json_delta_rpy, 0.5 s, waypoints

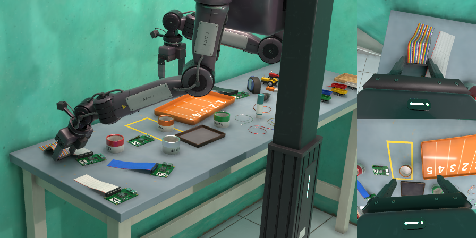R 431 -103 183, 0 0 -100, 0 -100 0, 110. L 523 359 20, 55 -3 -84, -6 -100 0, 61. Base. Camera -742 1597 843, 52 -77 -37, -82 -57 4

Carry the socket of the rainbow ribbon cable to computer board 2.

{"right": {"position": {"x": 0.1, "y": -0.1, "z": -0.1}}, "left": {"position": {"x": -0.1, "y": -0.5, "z": -2.8}, "rotation": {"roll": 0.4, "pitch": 0.1, "yaw": 0.0}, "grip": 0.19}, "base": {"forward": 0.2, "left": 0.1, "turn_left": 0.0}}
